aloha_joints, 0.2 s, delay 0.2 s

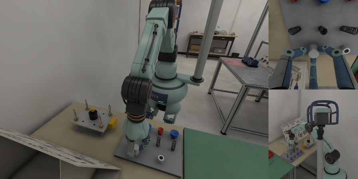R joints -12 42 81 -2 49 -62, 562 122 40, 1 0 -100, 26 97 0, 24, tips 0 -20 146, 18 11 146, -16 9 146. Torso joints 278. Base. Camera 839 289 469, -74 -47 -48, -55 84 2
[-0.208, 0.732, 1.415, -0.039, 0.851, -1.074, 0.17, 0.000, -0.020, 0.146, 0.018, 0.011, 0.146, -0.016, 0.009, 0.146, 0.278, 0.000, 0.000, 0.000]

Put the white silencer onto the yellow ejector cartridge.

[-0.208, 0.727, 1.415, -0.039, 0.857, -1.074, 0.06, 0.000, -0.007, 0.140, 0.000, 0.000, 0.136, 0.000, 0.000, 0.137, 0.278, 0.000, 0.000, 0.000]
